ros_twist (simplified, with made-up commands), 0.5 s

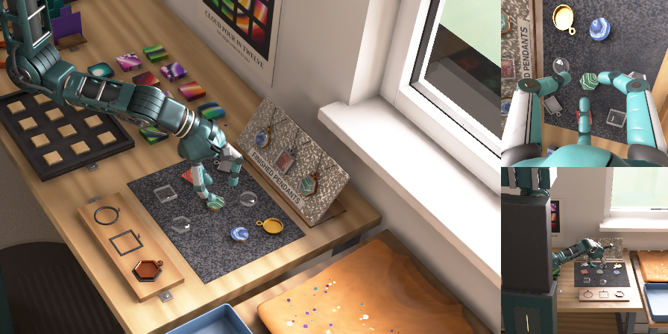R 372 -289 62, 25 -25 -94, -92 24 -31, 50, tips 0 -33 153, 29 17 152, -29 16 152. Base. Camera -185 -1383 1300, 36 62 -69, 90 -44 7

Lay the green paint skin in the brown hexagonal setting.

twist: {linear: {x: 0.001, y: -0.002, z: -0.053}, angular: {x: 0.32, y: 0.33, z: -0.02}}
gripper: {position: 0.050}
thumb: {thumb_x: 0.000, thumb_y: 0.000, thumb_z: 0.000}
index: {index_x: 0.000, index_y: 0.000, index_z: 0.000}
middle: {middle_x: 0.000, middle_y: 0.000, middle_z: 0.000}
cmd_vel: {linear: {x: 0.000, y: 0.000}, angular: {z: 0.000}}
